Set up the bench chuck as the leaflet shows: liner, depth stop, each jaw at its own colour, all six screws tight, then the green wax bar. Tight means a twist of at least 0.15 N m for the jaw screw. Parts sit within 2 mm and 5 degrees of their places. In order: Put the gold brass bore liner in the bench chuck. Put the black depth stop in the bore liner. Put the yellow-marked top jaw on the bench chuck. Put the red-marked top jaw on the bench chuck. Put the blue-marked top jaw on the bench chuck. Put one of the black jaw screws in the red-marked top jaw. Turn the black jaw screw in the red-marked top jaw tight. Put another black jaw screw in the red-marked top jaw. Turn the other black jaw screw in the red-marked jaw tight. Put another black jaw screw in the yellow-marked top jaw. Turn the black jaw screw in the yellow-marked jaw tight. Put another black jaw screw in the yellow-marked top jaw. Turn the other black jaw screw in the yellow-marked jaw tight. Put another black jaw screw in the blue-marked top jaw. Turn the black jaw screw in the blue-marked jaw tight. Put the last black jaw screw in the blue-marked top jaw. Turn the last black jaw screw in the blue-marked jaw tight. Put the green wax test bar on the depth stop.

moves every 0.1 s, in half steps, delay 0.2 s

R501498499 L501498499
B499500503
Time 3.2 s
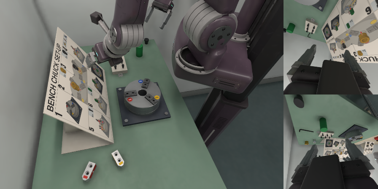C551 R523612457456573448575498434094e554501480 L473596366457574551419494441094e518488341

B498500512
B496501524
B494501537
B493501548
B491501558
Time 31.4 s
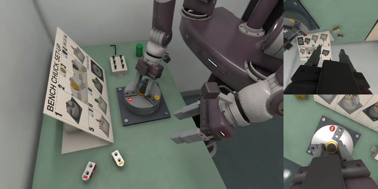C551 R509633362475592471424500565050e527511382 L529596300435575513475495403054e579487310

R499486501 L449556520505552463500
R499474507500502500500 L448576508495552456500
R492466528500508500500 L445584493481546456500
R484460554500516500500 L443584484470540465500
R477458575500526500500 L439578477463534475500
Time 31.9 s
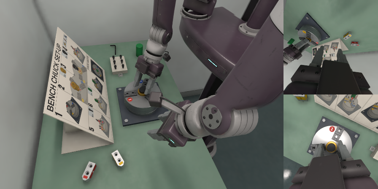C551 R508630363474592472425499566050e528506386 L515610305474589538438515423046e553499303

R473456588501532499500 L433570474462528482500
R470458596501536499500 L430562477463522492500
R467458599503538500500 L433556482466518497500
R468460598503538500500 L448548488473512502500
R468460598503540497500 L462540493480508503500
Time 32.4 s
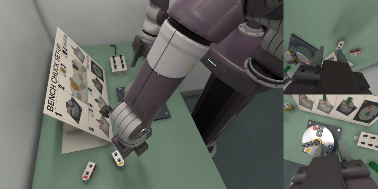C551 R501619384469593479445501583050e528495403 L498630298501599512421508439046e533518308

R468460601503542497500 L480530497489506503500
R468460601503542500500 L496522499
R470460599503540500500 L501512499
R471460598503540497500
R473464594501536499500
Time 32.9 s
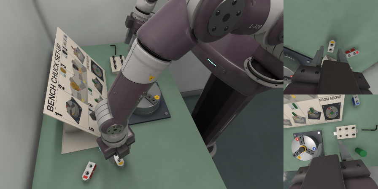C551 R493609407465593490475501597050e531488417 L491639297501600500417501444046e529525311

R474470587503532500500
R479478575503528500500
R482486564503522500500
R489496548501514501500
R495504534500508500500 L503498500
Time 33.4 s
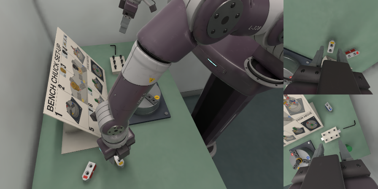C551 R485600429465594502507500600050e536483427 L491639297500600500417500444046e529525311

R499504521500504500500
R503502511500502500500
hold
R503498503
hold
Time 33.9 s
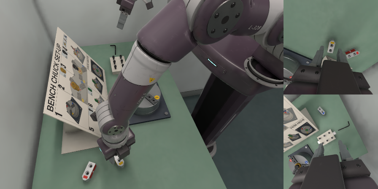C551 R484601435466594504513500599050e534484428 L491639297500600500417500443046e529525311

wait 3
L503498500
hold
L503496500
hold
L503498500
hold
L501504501
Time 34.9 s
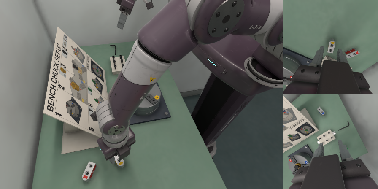C551 R484601435466594504513500599050e534484429 L491639297500600500417500443046e529525311

L499512501
L496522504500502500500
L494534506
L494538503501502501500
L499538501
L500528500
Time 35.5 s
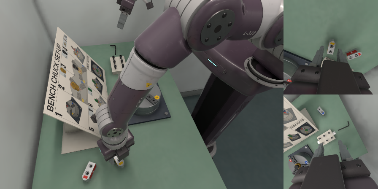C551 R484601435466594504513500599050e534484429 L490644297501600500417500444046e527530311

L501520501
L501510501
hold
hold
L503498500
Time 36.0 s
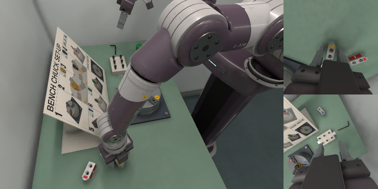C551 R484601435466594504513500599050e534484429 L489651298500600500417500445046e526536310

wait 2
L503498500500500500460
L503498500500500500460
L503498500500500500460
L501498501500500500490
L501496501499502501490
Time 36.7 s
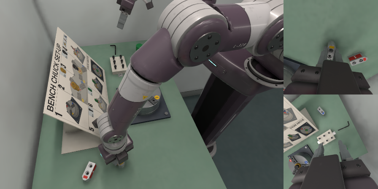C551 R484601435466594504513500599050e534484429 L489651298500600500417500445024e526536310

L501486501499504501490
L506474506500512500500
L514462525500532500500
L526458548500554500500
L533454563499574499500
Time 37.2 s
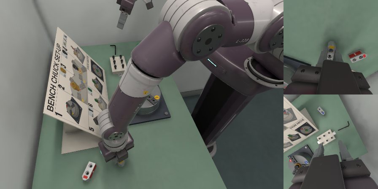C551 R484601435466594504513500599050e534484429 L490647300499600500411499455024e527531312

L536456569500586497500
L535460568500592497500
L535464565501596499500
L532468559501596499500
L532470556500596497500
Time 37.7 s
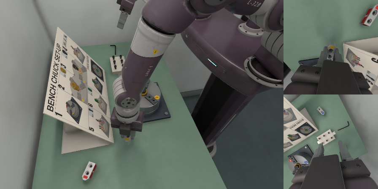C551 R484601435466594504513500599050e534484429 L498637316499600499403500522024e529519321

L530470555500594497500
L530470555501594499500
L530470555501596499500
L530470555500596497500
L532472559500596497500
